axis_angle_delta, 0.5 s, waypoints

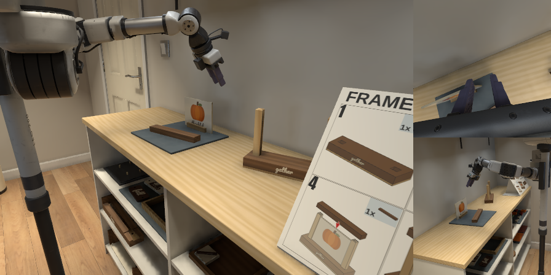R 701 299 223, 51 23 -83, 23 -96 -12, 30. Base. Camera 395 -586 327, 27 91 -32, 96 -28 0

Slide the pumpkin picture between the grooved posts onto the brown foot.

position: -2.0 7.2 0.9; rotation: -0.06 0.10 -0.99 35.8
base: 0.0 0.0 0.0
